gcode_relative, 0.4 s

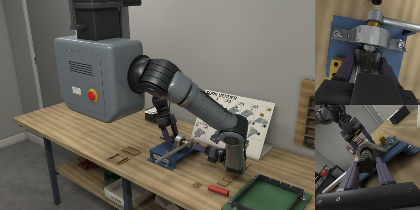R 467 -102 87, 0 100 0, 85 0 -53, 40. L 463 56 90, 0 -38 -92, -100 0 0, 59. Base. Camera -702 -908 818, 70 63 -34, 67 -75 -3

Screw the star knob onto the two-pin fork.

T1 G91 G1 X0.5 Y6.8 Z0.0 A0.3 B-49.4 C-0.6 S28.7
T2 G91 G1 X0.0 Y0.0 Z0.0 A0.0 B0.0 C0.0 S47.4
